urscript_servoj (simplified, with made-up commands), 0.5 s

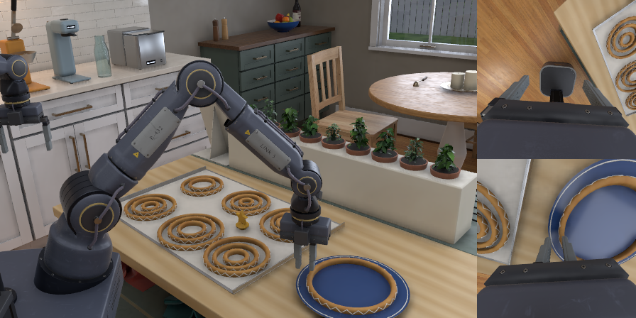R joints 66 29 -27 89 17 45 -73, 100 -668 54, 0 0 -100, -41 -91 0, 22. L joints -34 28 -6 88 -15 74 34, 443 49 275, 0 0 -100, 0 -100 0, 110. Torso joints 503. Base. Camera -877 -462 728, 93 -5 -37, -8 -100 -4
right: servoj([1.1572, 0.5141, -0.4632, 1.5468, 0.2974, 0.7848, -1.2816])
right: rq_move(205)
left: servoj([-0.5952, 0.4966, -0.1060, 1.5340, -0.2659, 1.2951, 0.5939])
left: rq_move(0)
set_torso([0.503])
set_base([0.000, 0.000, 0.0000])

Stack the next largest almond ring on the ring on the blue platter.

right: servoj([0.8556, 0.3119, -0.5094, 1.8612, 0.1018, 0.6648, -1.0890])
left: servoj([-0.5959, 0.4971, -0.1058, 1.5334, -0.2658, 1.2955, 0.5948])
set_base([0.000, 0.000, 0.0006])
